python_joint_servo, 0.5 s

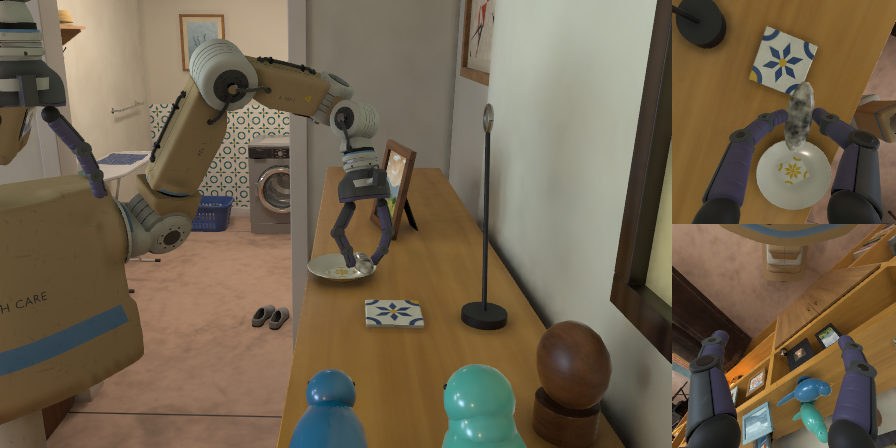R joints 163 -18 -135 44 2 112 139, 283 8 1623, 0 0 -100, 0 100 0, 126, tips 0 -74 146, 0 74 147. L joints 156 8 106 97 70 44 -124, 330 515 1438, 34 -14 -93, -37 -93 0, 27, tips 0 41 146, 0 -3 146. Torso joints 766. Camera 980 -194 1797, -69 66 -30, 69 72 1
right.servo_j([2.837, -0.306, -2.350, 0.762, 0.029, 1.952, 2.434])
right.gripper.move(0.126)
right.move_thumb(0.000, -0.074, 0.146)
right.move_index(0.000, 0.074, 0.147)
left.servo_j([2.723, 0.147, 1.852, 1.700, 1.215, 0.767, -2.169])
left.gripper.move(0.027)
left.move_thumb(0.000, 0.041, 0.146)
left.move_index(0.000, -0.003, 0.146)
torso.move(0.766)

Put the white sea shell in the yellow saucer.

right.servo_j([2.835, -0.306, -2.352, 0.762, 0.030, 1.950, 2.433])
left.servo_j([2.774, 0.169, 1.588, 1.865, 1.169, 0.778, -2.347])
left.gripper.move(0.012)
left.move_thumb(0.000, 0.033, 0.145)
left.move_index(0.000, 0.009, 0.141)
